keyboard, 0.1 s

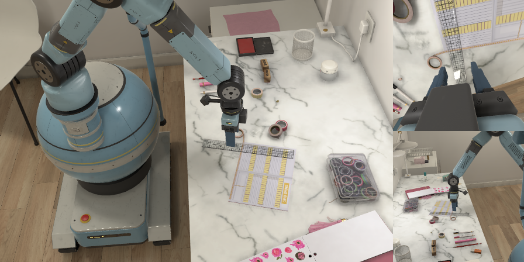R 33 1084 995, 0 100 0, -23 0 -97, 54. Camera 1146, -6 73 69, 100 8 0

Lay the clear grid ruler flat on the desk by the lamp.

> d2 f4 w1
